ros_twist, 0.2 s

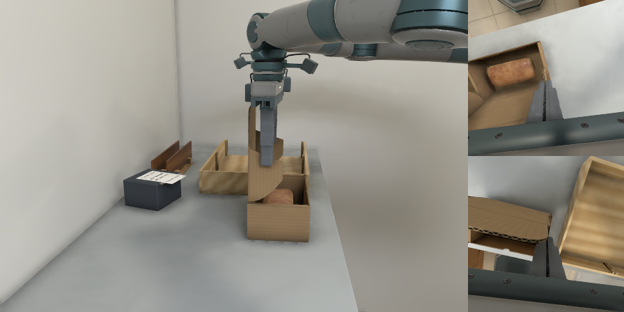R 727 -153 186, 0 0 -100, 10 -99 0, 2. L 726 59 187, 0 0 -100, 10 100 0, 2. Base. Camera 680 895 415, 13 -96 -26, -99 -14 -1

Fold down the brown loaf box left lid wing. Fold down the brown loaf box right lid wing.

right_twist: {linear: {x: -0.031, y: 0.012, z: -0.016}, angular: {x: 0.03, y: -0.30, z: -0.38}}
right_gripper: {position: 0.000}
left_twist: {linear: {x: -0.028, y: -0.012, z: -0.021}, angular: {x: -0.03, y: -0.32, z: 0.41}}
left_gripper: {position: 0.000}
cmd_vel: {linear: {x: 0.000, y: 0.000}, angular: {z: 0.00}}
